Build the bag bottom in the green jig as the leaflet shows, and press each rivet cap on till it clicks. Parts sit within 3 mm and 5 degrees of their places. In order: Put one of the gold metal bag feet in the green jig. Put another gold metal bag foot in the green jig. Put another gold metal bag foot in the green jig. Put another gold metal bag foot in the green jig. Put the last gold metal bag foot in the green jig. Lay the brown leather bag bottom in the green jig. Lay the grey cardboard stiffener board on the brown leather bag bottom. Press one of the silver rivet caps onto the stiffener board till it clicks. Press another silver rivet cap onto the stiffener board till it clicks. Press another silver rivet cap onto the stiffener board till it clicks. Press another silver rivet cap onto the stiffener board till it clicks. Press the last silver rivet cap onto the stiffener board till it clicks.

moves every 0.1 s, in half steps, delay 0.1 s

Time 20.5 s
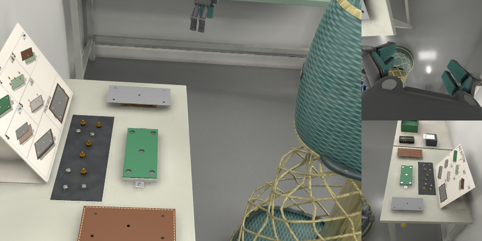C539 R533681616499600500530500596112e590524576

hold
B499500503
B496500512
B493500523
R500498496 B489500535
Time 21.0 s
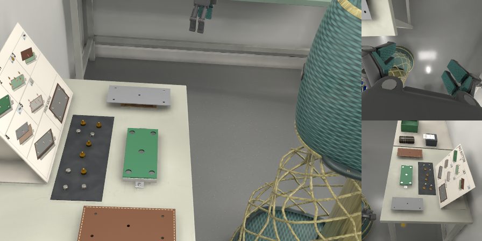C539 R532681613499600500527501596112e589524575

B486499545
B483499555
R498500498 B481499562
B478499568
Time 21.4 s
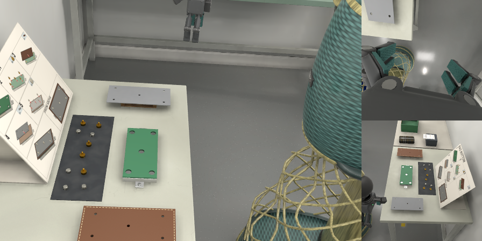C539 R524681592499600500513500599112e587524565

B477498574
R502498498 B476498578
B476498577
B475498576
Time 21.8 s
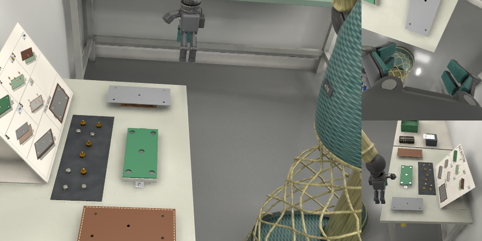C539 R518681559499600500491500600112e585524547

B476498573
B477498571
B480499564
B482499557
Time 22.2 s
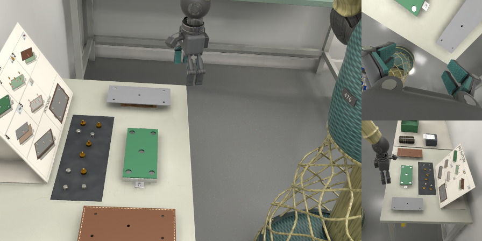C539 R520681526499600500469500595112e589524528

B485499549
B488499540
R500500502 B491499528
B494500517
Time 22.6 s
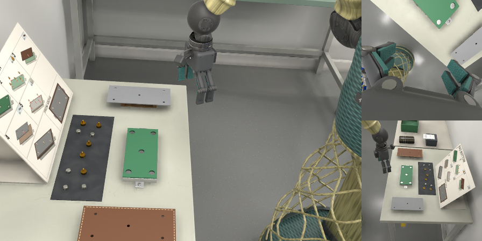C539 R525681506499600500456500590112e593524517

R500500504
hold
hold
hold
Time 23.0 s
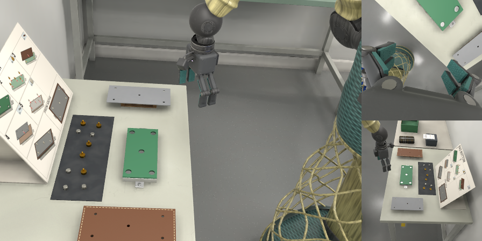C539 R526681504499600499455500589112e594524515

hold
hold
hold
R492504501500496500460
R482508502500492500460
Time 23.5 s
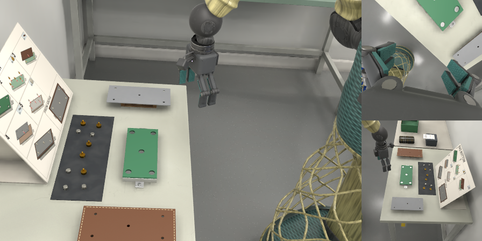C539 R526681504499600499455500589112e594524515

R467514504500486500460
R455518506500480500460
R443522507500474500460
R431528507500468500460
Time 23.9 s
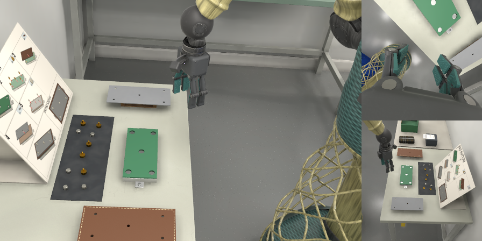C539 R519684505500600499446500584072e587527518

R422532510500464500464
R418534510500464500500
R418532510500462502500
R420532510500462502500
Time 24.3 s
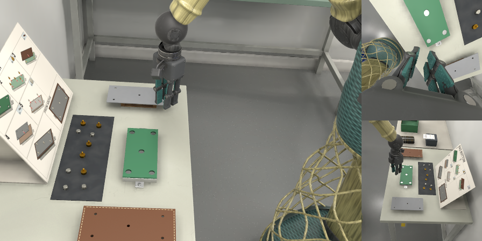C539 R503690507501600499426501567022e571535524

R422532510500462502500
R420532510500462502500
R420532510500462500500
R420532510500462500500
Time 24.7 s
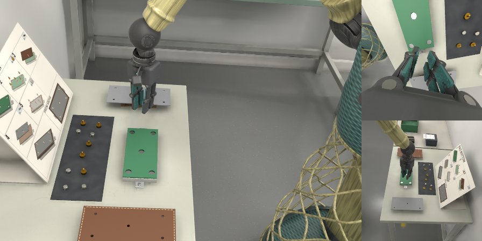C539 R485698509500600500410500543022e556546532

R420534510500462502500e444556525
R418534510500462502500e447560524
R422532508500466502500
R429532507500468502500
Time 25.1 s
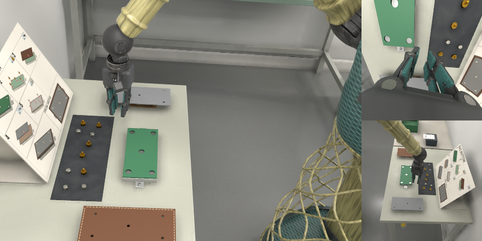C539 R467705512501600500401501516022e544559538

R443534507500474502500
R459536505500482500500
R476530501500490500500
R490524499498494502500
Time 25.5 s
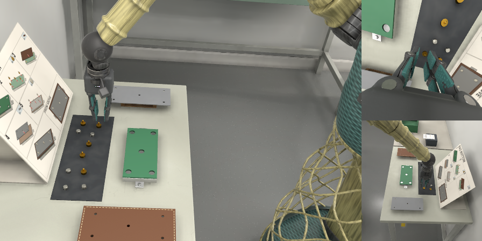C539 R454713514501600500400501496022e535571542

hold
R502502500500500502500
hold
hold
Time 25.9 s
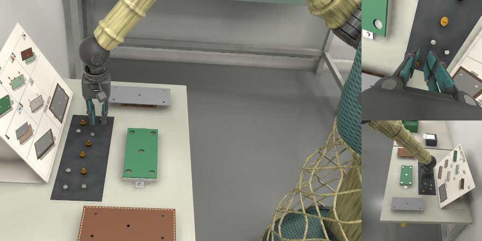C539 R453716514500600500400500493022e533574543

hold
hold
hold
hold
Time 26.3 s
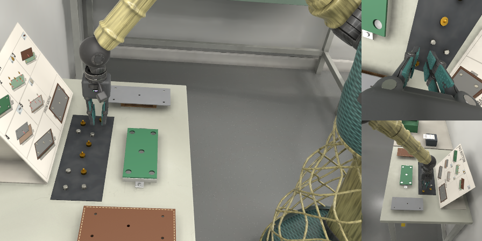C539 R453716514500600500400500494022e533574543

R488498500
R473500503
R457504505
R449504506500502500500
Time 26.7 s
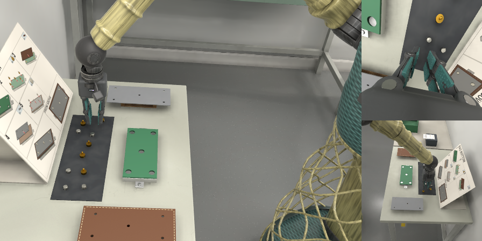C539 R449716514500600500400500494022e532575543

R455502504
R469500502
R486500502
hold
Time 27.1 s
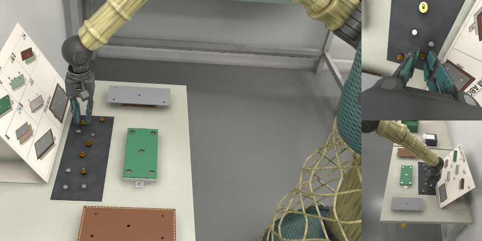C539 R440717515501600500400501494022e529582543

hold
hold
R500504498
R500512498500500502500
R500516498
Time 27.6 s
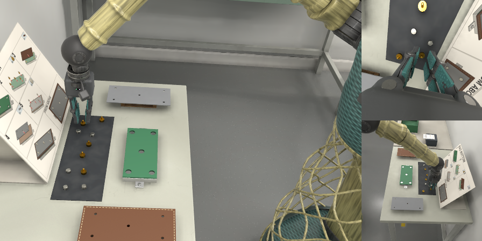C539 R440717515500600500400500494022e528583544

R502518500
R502516500
R500512498
R500506498500500502500
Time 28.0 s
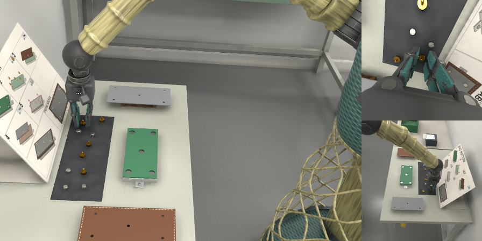C539 R440721515500600500400500494022e527585543

hold
hold
R500496500500500500478
R500498500
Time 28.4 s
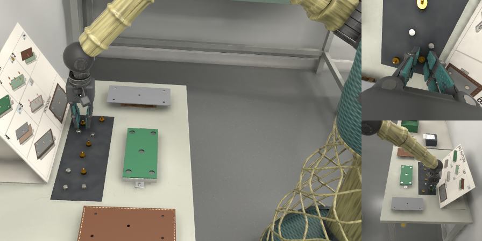C539 R440722515499600499400499494022e527585543

hold
hold
R502498498
R502486498
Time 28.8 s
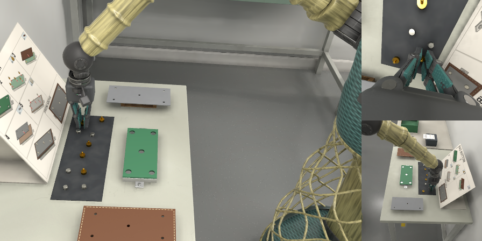C539 R440722515499600499400499494011e527585543

R500472500
R504456499
R514452498
R531462492
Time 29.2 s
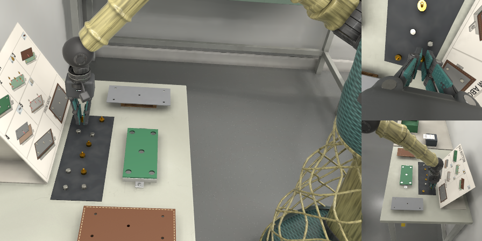C539 R440717515499600499400499494011e529582544

R552480486
R573490479
R590496475
R600498474
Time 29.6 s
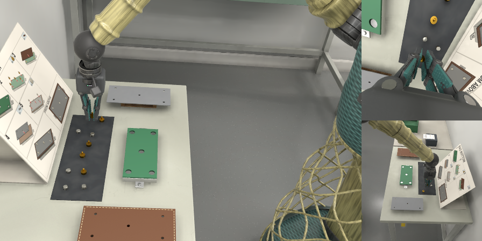C539 R451711512498600499400498495011e534571543

R600498474
R592498475
R577500479
R554508485
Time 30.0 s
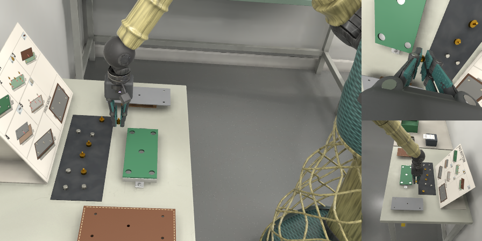C539 R472711507498600500400498494011e542560538

R535518490
R517524496
R506524499
R500514500
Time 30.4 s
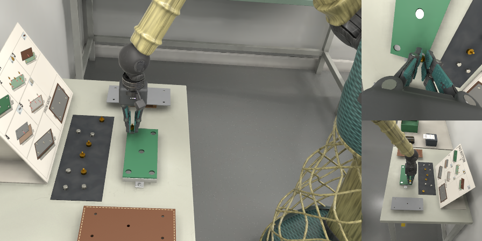C539 R480715505499600500400499494011e544559535

hold
hold
hold
R500500500
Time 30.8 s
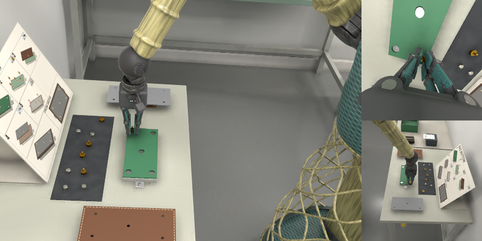C539 R480716505499600499400499494011e543560535

R500504500500498498500
R500508500
R500510500500500500500
hold
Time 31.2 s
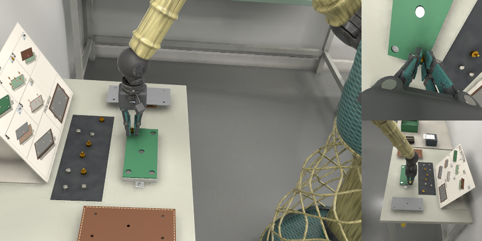C539 R480718505500600500400500494011e542561535

R502502498
hold
hold
R500500500500500500511
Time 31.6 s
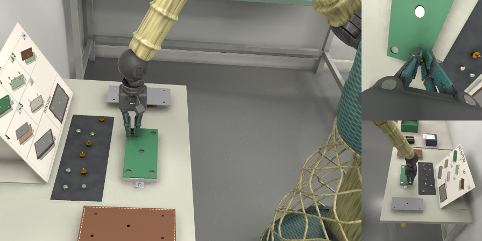C539 R480718505499600500400499494011e542562535

hold
hold
hold
R500496500
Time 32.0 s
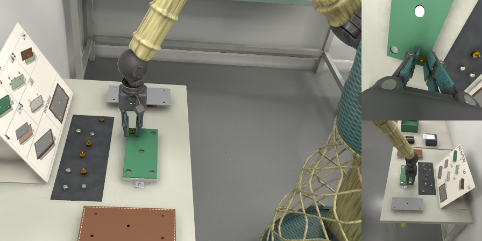C539 R480718505499600500400499494022e542562535

R500486500e509490493
R500476502e513484496
R491472505e509486509
R476474513
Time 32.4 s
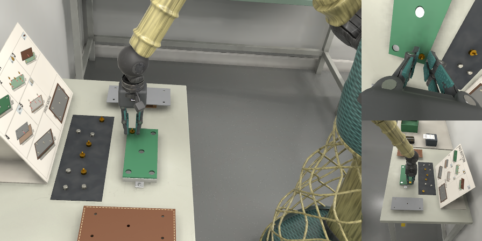C539 R480715505500600500400500494022e543560534

R456484527
R441494537
R428500545
R421502549
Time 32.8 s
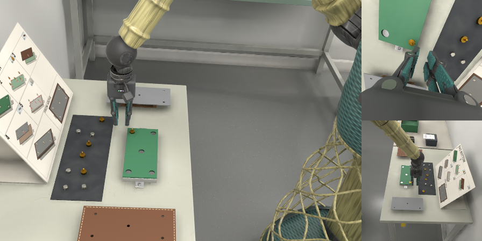C539 R469712512500600499400500494022e542561540

R430510546
R445516535502500502500
R467520520
R485518508
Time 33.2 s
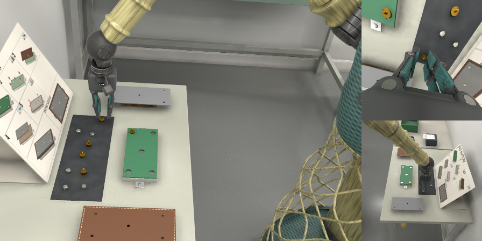C539 R455715521500600500400500494022e535569547

R496510501
R500502500
hold
hold
R500506498
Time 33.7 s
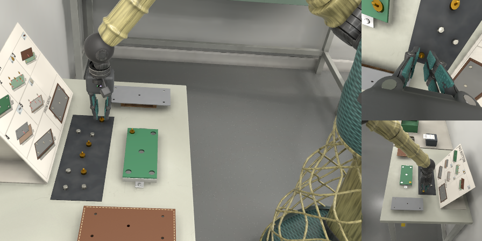C539 R454717521499600500400499494022e534572547

R500512500
R502516500
R502516500
R502516498
